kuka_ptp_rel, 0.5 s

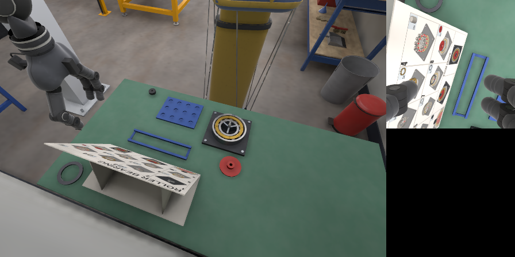R joints 119 55 -131 97 -71 14 -51, 761 -499 330, 0 1 -100, -100 1 0, 80, tips 0 -52 177, 15 50 178, -15 50 178. Torso joints 913. Base. Camera 1048 -172 707, -56 -6 -83, -11 99 0

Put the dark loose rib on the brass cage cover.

PTP_REL {A1 -3.11, A2 -0.23, A3 -1.13, A4 -16.26, A5 -0.40, A6 3.90, A7 -30.87}
GRIP(80.2)
SET_torso({t1 1.1})
